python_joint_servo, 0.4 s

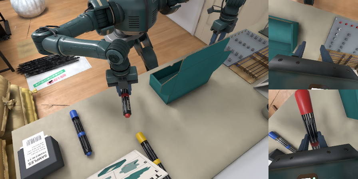R joints 110 59 -99 101 -79 94 -116, 457 -297 136, 3 2 -100, 37 93 3, 29. L joints 109 55 -91 107 -76 100 -127, 427 249 160, 0 0 -100, -1 100 0, 50. Torso joints 193. Base. Camera 819 -449 666, -53 29 -80, 50 87 -1
right.servo_j([1.922, 1.035, -1.720, 1.768, -1.372, 1.646, -2.030])
right.gripper.move(0.029)
left.servo_j([1.898, 0.962, -1.592, 1.865, -1.320, 1.751, -2.209])
left.gripper.move(0.050)
torso.move(0.193)
base.move(0.000, 0.000, 0.000)

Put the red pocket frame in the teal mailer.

right.servo_j([1.954, 0.949, -1.725, 1.951, -1.332, 1.578, -1.472])
right.gripper.move(0.021)
